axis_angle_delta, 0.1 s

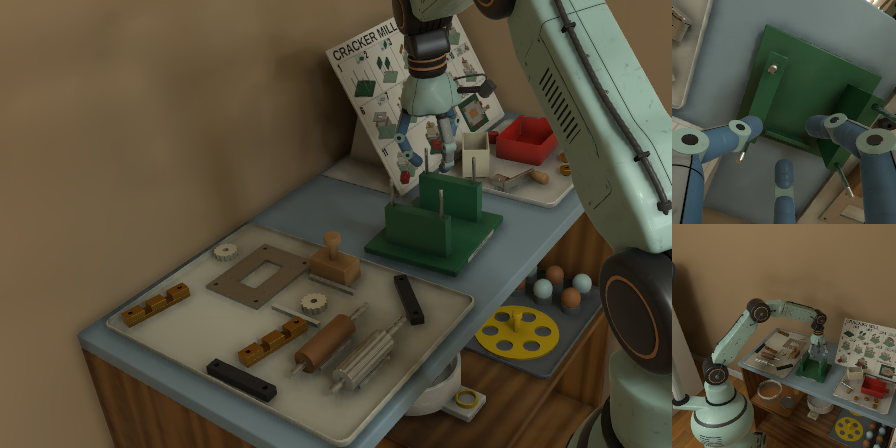R 280 -511 140, -6 -1 -100, 45 89 -4, 44, tips 0 -30 147, 26 15 146, -25 15 147. Base. Camera 113 622 713, 25 -82 -52, -97 -24 -9

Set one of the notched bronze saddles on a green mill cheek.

position: 2.2 3.9 3.1; rotation: -0.02 -0.06 -1.00 10.9; gripper: 4.3; thumb: 0.0 0.1 0.0; index: 0.0 0.0 0.0; middle: 0.0 0.0 0.0
base: 0.0 0.0 0.0
